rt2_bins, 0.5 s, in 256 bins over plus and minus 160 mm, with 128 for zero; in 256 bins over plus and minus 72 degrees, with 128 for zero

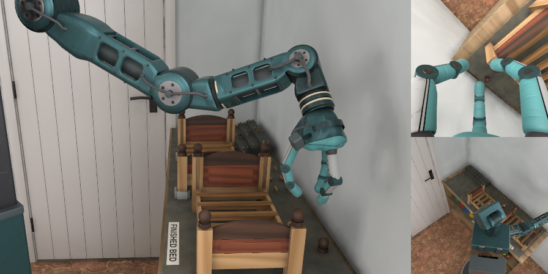R 319 -554 265, -1 -1 -100, 43 90 -2, 39, tips 0 -28 152, 24 14 153, -24 14 152. Base. Camera -311 -871 580, 69 66 -30, 70 -71 2

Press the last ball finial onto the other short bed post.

0 206 149 119 122 129 166 187 128 128 128 128 128 128 128 128 128 128 128 128
